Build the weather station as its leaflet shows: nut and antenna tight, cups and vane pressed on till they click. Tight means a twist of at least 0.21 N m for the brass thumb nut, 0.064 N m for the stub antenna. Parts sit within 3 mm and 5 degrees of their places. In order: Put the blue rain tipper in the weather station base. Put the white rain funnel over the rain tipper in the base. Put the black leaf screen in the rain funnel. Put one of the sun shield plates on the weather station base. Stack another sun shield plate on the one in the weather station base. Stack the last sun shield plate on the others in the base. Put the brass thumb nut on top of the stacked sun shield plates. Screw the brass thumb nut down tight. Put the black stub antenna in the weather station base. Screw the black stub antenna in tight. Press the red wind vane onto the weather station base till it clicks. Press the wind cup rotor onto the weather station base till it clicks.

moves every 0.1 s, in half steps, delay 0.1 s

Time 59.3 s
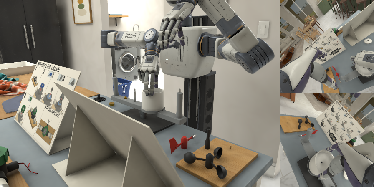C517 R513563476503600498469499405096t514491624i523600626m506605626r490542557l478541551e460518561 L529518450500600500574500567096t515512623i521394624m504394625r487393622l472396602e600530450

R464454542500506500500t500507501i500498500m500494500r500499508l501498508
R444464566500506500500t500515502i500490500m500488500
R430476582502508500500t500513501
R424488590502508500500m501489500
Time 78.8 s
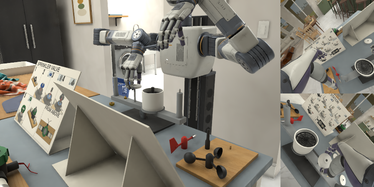C517 R493566497500600500453500412052t516512624i524580626m506580626r490543556l478542551e447517580 L529518450500600500574500567096t515512623i521394624m504394625r487393622l472396602e600530450

R498510498
R498510500
R500512500
R500512500t500513498m500493498
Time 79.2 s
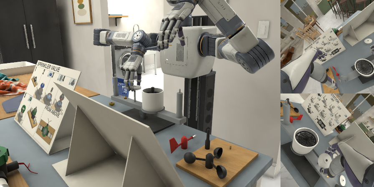C517 R493568497499600500453499412052t516512624i524580626m506580626r490543556l478542551e447518579 L529518450500600500574500567096t515512623i521394624m504394625r487393622l472396602e600530450

hold
hold
hold
R500516500
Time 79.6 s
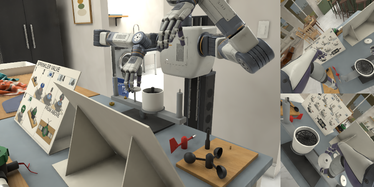C517 R493569497499600500453500412052t516512624i524579626m506580625r490543556l478542551e447519579 L529518450500600500574500567096t515512623i521394624m504394625r487393622l472396602e600530450

R500534500
R500554500
R500558500
R500552500
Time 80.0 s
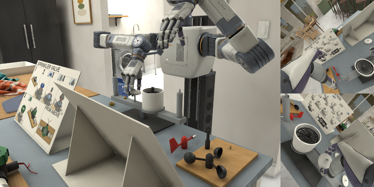C517 R493576497499600500453500412052t516512624i524579626m506580625r490543556l478542551e447523579 L529518450500600500574500567096t515512623i521394624m504394625r487393622l472396602e600530450

R500538502t500510499i499496499m500495499
R500518500t500503500i500499500m500498500
R500504500t500499500i500501500m500501500
R500492500t500497500i500503500m500503500
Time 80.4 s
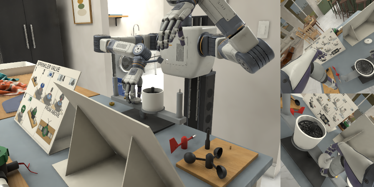C517 R493582497499600500453499412054t515511624i524580625m506580625r490543556l478542551e447526579 L529518450500600500574500567096t515512623i521394624m504394625r487393622l472396602e600530450

R500484500t500495500i500505500m500505500
R500466500t500489500i500511500m500511500r500498504l501498503
R496446502t500492500r500499504l501497504
R482422508500496500500t500496500r500498507l500499504
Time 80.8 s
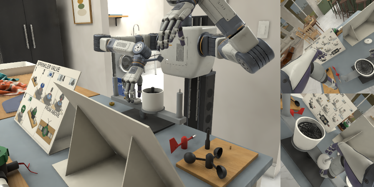C517 R493578497499600500453499412071t515503624i524589626m506589626r490541558l478541553e447522579 L529518450500600500574500567096t515512623i521394624m504394625r487393622l472396602e600530450

R464408518t500498500i500503500m500503500l500499503
R444408528500494500500r500500504
R428420536500494498500r500500502l500500502
R414436540502494498500r500500502l501500502
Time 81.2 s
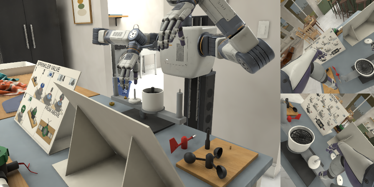C517 R485561500499600500456499410078t515500624i524593626m506593625r490540564l478539556e443514590 L529518450500600500574500567096t515512623i521394624m504394625r487393622l472396602e600530450

R406448544502494500500r500500502
R402458546500494500500l500500502
R398470548
R396486548500496500500l500500501
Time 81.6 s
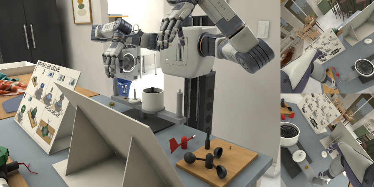C517 R467551509499600500459500409079t515500624i524593626m506593625r490540566l478539559e439514607 L529518450500600500574500567096t515512623i521394624m504394625r487393622l472396602e600530450

R398508548500494500500
R408538544500494500500
R418564540500494500500
R436586532
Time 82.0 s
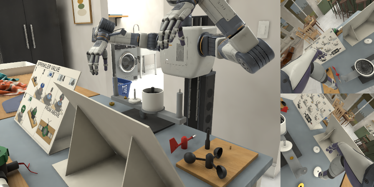C517 R449554518499600500463500407079t515500624i524593626m506593625r490540566l478539559e437520622 L529518450500600500574500567096t515512623i521394624m504394625r487393622l472396602e600530450

R452600524500496500500
R466612516500494500500
R476614510500494500500
R484610506500494500500
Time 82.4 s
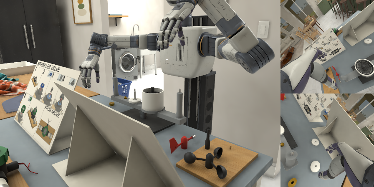C517 R440574522500600500466500406079t515500624i524593626m506593625r490540566l478539559e437530628 L529518450500600500574500567096t515512623i521394624m504394625r487393622l472396602e600530450

R492602504e502536504
R496582504500496500500
R498558502
R500536500
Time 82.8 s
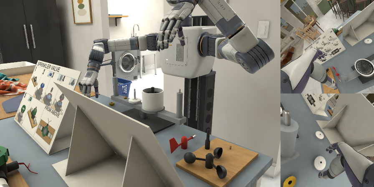C517 R438592523500600501469500405079t515500624i524593626m506593625r490540566l478539559e437536628 L529518450500600500574500567096t515512623i521394624m504394625r487393622l472396602e600530450

R502524500
R500512500
hold
hold
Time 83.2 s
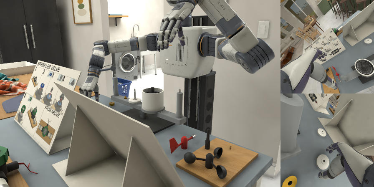C517 R438596523500600500469500405079t515500624i524593626m506593625r490540566l478539559e437537628 L529518450500600500574500567096t515512623i521394624m504394625r487393622l472396602e600530450

hold
R500510500
R500522500498498500500
R500528500
R500522500
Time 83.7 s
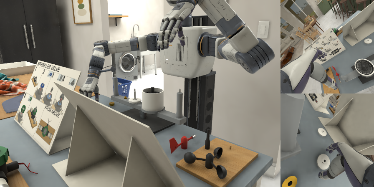C517 R438599523500600500470500405079t515500624i524593626m506593625r490540566l478539559e438539628 L529518450500600500574500567096t515512623i521394624m504394625r487393622l472396602e600530450

R500512500
R500506500
hold
Rt500507500i500495500m500494500
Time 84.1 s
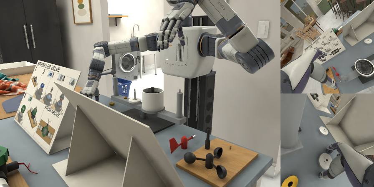C517 R438601523500600499470499405079t515500624i524593626m506593625r490540566l478539559e438539628 L529518450500600500574500567096t515512623i521394624m504394625r487393622l472396602e600530450

Rt500513500i500489500m500488500
Rt500513500i500489500m500488500
Rt500501500i499500500m500499500
Rt500505500i500498500m500498500r500500499l501500499
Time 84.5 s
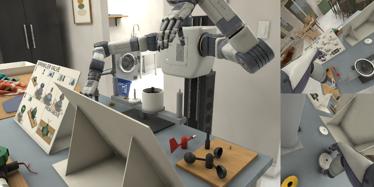C517 R438601523500600499470499405056t515512624i524583626m506582626r490540566l478539559e438539628 L529518450500600500574500567096t515512623i521394624m504394625r487393622l472396602e600530450

Rt500510500i500496500m500495499r500500497l501500497
Rt500513499i500493500m500493499
Rr500500497l501500497
Rt501512498i499494499m500492498r500500497
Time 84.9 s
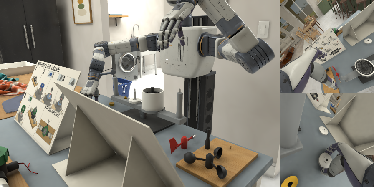C517 R438601523500600499470499405053t515514625i524582626m506582625r490540563l479539557e438539628 L529518450500600500574500567096t515512623i521394624m504394625r487393622l472396602e600530450

R500498500i499493499l500500498
R500490500m500492499r500500497l500500498
R500468500i500495500l500500498
R502442498r500501497l500501498
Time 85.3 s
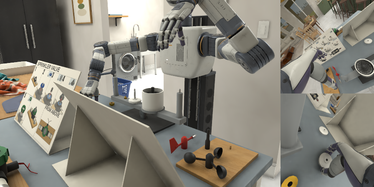C517 R438600523500600499470499405052t515514624i524581625m506581625r490540560l479539554e438539628 L529518450500600500574500567096t515512623i521394624m504394625r487393622l472396602e600530450

R506410496
R512390494
R518376492r500501498l500501499
R528378488502500498500e498444484
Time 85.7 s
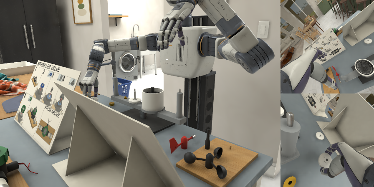C517 R439583522500600499470499405052t516514624i524581626m506581625r490541558l479540552e437531628 L529518450500600500574500567096t515512623i521394624m504394625r487393622l472396602e600530450

R540384480e498442470
R552390474r499501499l500501499
R570406466
R586422460
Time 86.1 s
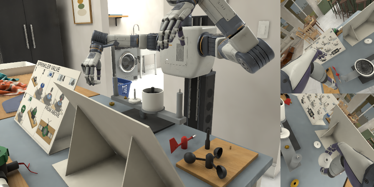C517 R447560519500600500470500405052t516514624i524581626m506581625r490542556l478542551e437521621 L529518450500600500574500567096t515512623i521394624m504394625r487393622l472396602e600530450

R598446454
R608466450
R612486446
R612498446
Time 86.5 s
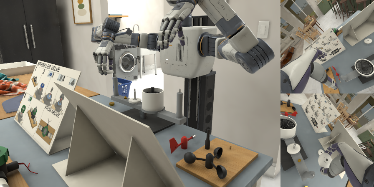C517 R466551510500600500470500405052t516514624i524581626m506581625r490543556l478542551e439514606 L529518450500600500574500567096t515512623i521394624m504394625r487393622l472396602e600530450

R612518448
R602534452e528492410
R584554462
R558562472
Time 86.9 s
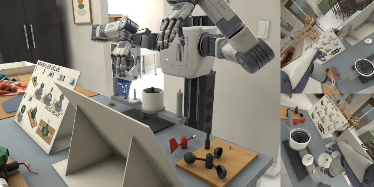C517 R487555500500600500470500405052t516514624i524581626m506581625r490543556l478542551e444513588 L529518450500600500574500567096t515512623i521394624m504394625r487393622l472396602e600530450

R532558486
R514542494
R504526498
R500514500
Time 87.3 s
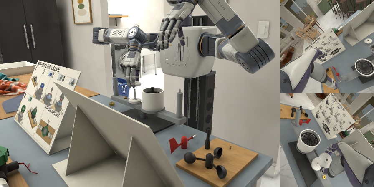C517 R493565497500600500470500405052t516514624i524581626m506581625r490543556l478542551e445517583 L529518450500600500574500567096t515512623i521394624m504394625r487393622l472396602e600530450

hold
hold
hold
R500502500498500500500
R500506502498500502500
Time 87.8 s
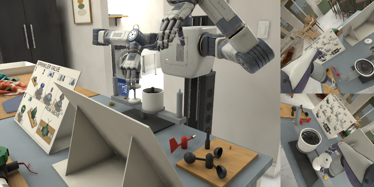C517 R493566497500600500470500405052t516514624i524581626m506581625r490543556l478542551e445518584 L529518450500600500574500567096t515512623i521394624m504394625r487393622l472396602e600530450

R500510502498500502500
R500512502
R500514500
R500512500
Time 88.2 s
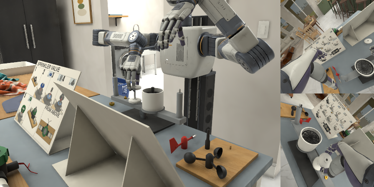C517 R493568497500600499470499405052t516514624i524581626m506581625r490543556l478542551e445519584 L529518450500600500574500567096t515512623i521394624m504394625r487393622l472396602e600530450

R500508500
R500504500
hold
hold
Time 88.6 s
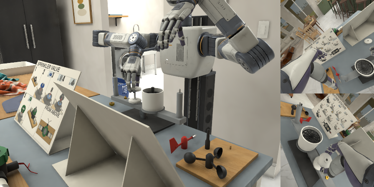C517 R493569497499600499470499405052t516514624i524581626m506581625r490543556l478542551e444519584 L529518450500600500574500567096t515512623i521394624m504394625r487393622l472396602e600530450

hold
R500520500
R500542500
R500552500
R500544500t500509499i499496499m500495499
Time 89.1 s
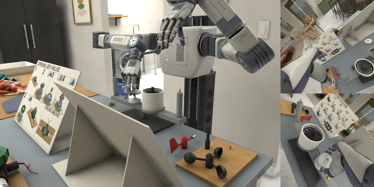C517 R493575497500600499470499405052t516514624i524581626m506581625r490543556l478542551e444523583 L529518450500600500574500567096t515512623i521394624m504394625r487393622l472396602e600530450

R500524500t500503500i500499500m500498500
R500508500t500499500i500501500m500501500
R500492500t500497500i500503500m500503500
R500484500t500495500i500505500m500505500
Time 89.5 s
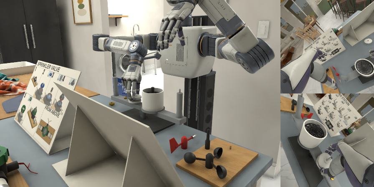C517 R493578497500600499470499405056t515512624i524583625m506583626r490543556l478542551e444524583 L529518450500600500574500567096t515512623i521394624m504394625r487393622l472396602e600530450

R498472500t500488500i500510500m500511500r500500503l501498504
R494464498500498500500t500491500i500507500m500508500r500499504l500499503
R478466494500496500500r500498507l501498505
R456478488500496500500t500497500i500502500m500502500r500500504l500499503
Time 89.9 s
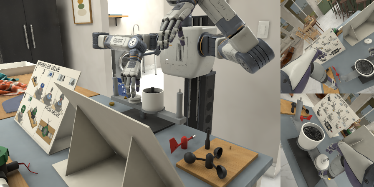C517 R492572497499600499471499404075t515502624i524591625m506592626r490541560l478540555e444521584 L529518450500600500574500567096t515512623i521394624m504394625r487393622l472396602e600530450

R428502480500494500500t500498500r500500503l500500503
R408524474500492500500r500500502l500500502
R398540470500490500500r500500502
R396546470500490500500r500500502l501500501
